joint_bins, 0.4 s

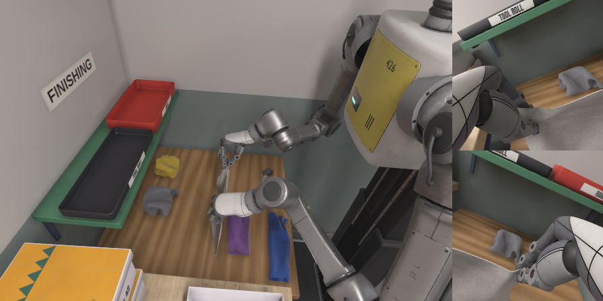R joints -4 18 -45 125 -23 -72 60, 463 -94 225, 21 20 -96, 97 -13 19, 0, tips 17 44 135, 26 54 136, 7 52 136, -11 52 131. L joints 4 30 -55 123 -22 -72 77, 467 106 206, 21 -20 -96, -97 -14 -19, 0, tips 17 -41 135, 24 -55 136, 6 -55 136, -11 -52 131. Torso joints 937. Base. Camera 437 574 885, 3 -75 -66, -100 -8 4

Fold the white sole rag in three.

111 131 119 136 113 133 132 1 128 128 128 128 128 128 128 128 128 128 128 128 113 130 121 135 112 130 132 1 128 128 128 128 128 128 128 128 128 128 128 128 128 128 128 128
